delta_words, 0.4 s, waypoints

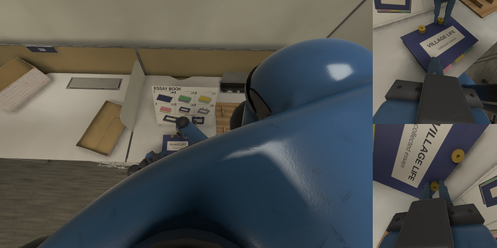R -20 846 277, 0 100 0, -67 0 74, 22. L -147 844 159, 59 57 57, 69 1 -72, 0. Base. Head -34 66. Camera 1635, 0 92 40, 100 0 0

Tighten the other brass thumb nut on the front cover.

R left 2 cw 48 close 21 L down 4 near 1 tipnear 1 B500500500 E501500
